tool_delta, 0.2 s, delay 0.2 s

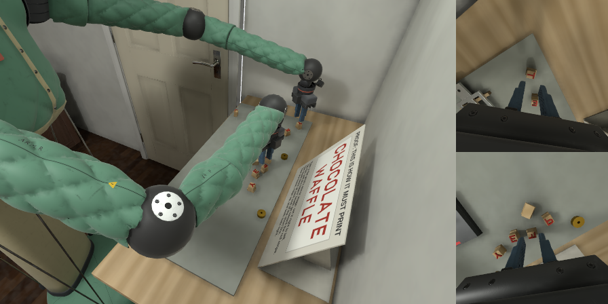R 139 636 665, 0 100 -1, 77 1 64, 28. L 314 630 922, 0 100 -1, 34 -1 -94, 28. Base. Camera 709, 0 67 74, 100 -1 0

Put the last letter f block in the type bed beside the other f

R499499502499500500500 L518493508501501502500 B500500501
